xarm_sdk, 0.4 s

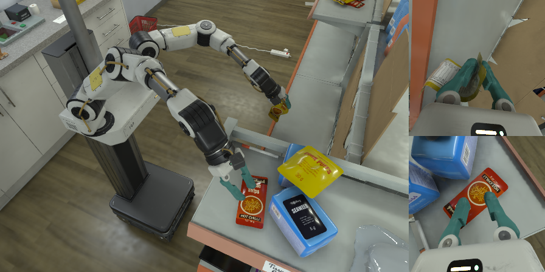R 675 -316 394, 67 -21 -71, -30 -95 0, 24. L 670 298 99, 67 14 -73, 71 16 68, 0. Camera 743 -625 961, -30 56 -77, 90 43 -4
right.set_servo_cartesian([675.3, -315.8, 394.1, -179.9, -45.0, -17.4])
right.set_gripper_position(282)
left.set_servo_cartesian([669.7, 297.6, 98.7, 136.8, 0.4, 102.3])
left.set_gripper_position(3)

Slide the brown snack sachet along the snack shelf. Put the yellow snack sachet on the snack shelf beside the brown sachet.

right.set_servo_cartesian([675.2, -315.7, 394.2, -179.8, -45.0, -17.4])
left.set_servo_cartesian([673.1, 284.2, 126.5, 130.4, 2.1, 89.3])
left.set_gripper_position(0)
